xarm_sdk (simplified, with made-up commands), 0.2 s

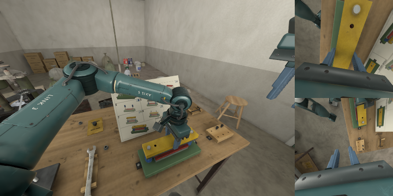R 365 -231 360, 0 0 -100, 82 57 0, 29. L 394 -18 100, 0 0 -100, 82 57 0, 50. Base. Camera 117 21 473, 83 20 -53, 23 -97 0
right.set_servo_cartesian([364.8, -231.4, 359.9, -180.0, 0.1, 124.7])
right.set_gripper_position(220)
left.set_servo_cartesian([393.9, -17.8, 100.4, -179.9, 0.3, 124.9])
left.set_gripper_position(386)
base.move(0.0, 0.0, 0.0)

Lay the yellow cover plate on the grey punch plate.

right.set_servo_cartesian([364.6, -231.3, 359.7, -180.0, 0.1, 124.7])
left.set_servo_cartesian([394.0, -17.8, 105.4, -179.8, 0.3, 124.8])
left.set_gripper_position(309)
base.move(0.1, 0.0, 0.0)
